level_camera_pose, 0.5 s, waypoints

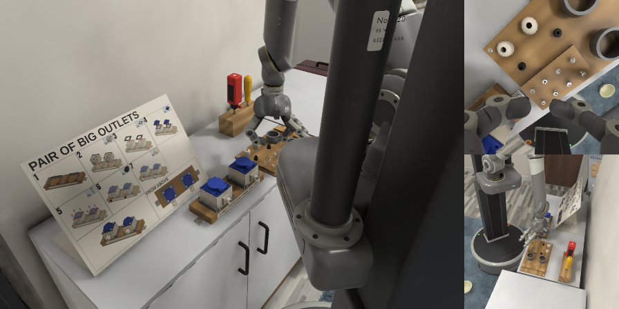R 117 586 885, 0 100 -1, 99 0 13, 21, tips 0 -25 158, 30 124 157, 0 20 160, -30 124 157. Base. Camera 674, 0 58 81, 100 1 0
R529646471500600499599500513021t500500500i500500500m500500500r500500500 B500500500

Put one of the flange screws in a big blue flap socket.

R540652484500600500598500481013t500504500i500499501m500496499 B500500501
